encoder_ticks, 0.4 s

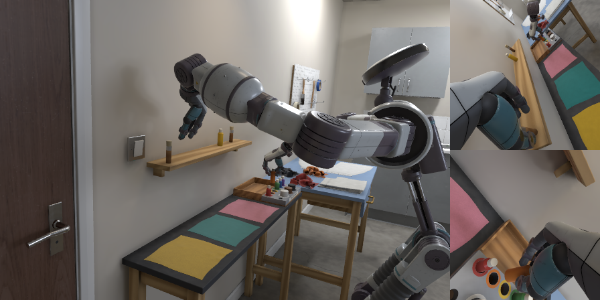R joints 104 61 -97 127 36 -83 63, 636 -280 956, 1 -36 -93, 100 5 -1, 19, tips 23 38 153, 30 78 154, 6 78 154. L joints 117 75 -74 86 118 -79 -74, 706 518 1255, 36 6 -93, -17 99 0, 38, tips 21 -28 154, 30 -87 155, 6 -87 155. Torso joints 486. Base. Camera 51 1520 1437, 44 -88 -19, -89 -46 6
3227,2743,944,3491,2460,1104,2763,19,23,38,153,30,78,154,6,78,154,3377,2901,1206,3023,3389,1150,1201,38,21,-28,154,30,-87,155,6,-87,155,486,0,0,2048

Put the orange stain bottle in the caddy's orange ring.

3179,2731,929,3469,2403,1125,2789,5,23,49,150,30,72,152,6,72,153,3376,2901,1206,3023,3389,1151,1201,38,21,-28,154,30,-87,155,6,-87,155,487,0,0,2048
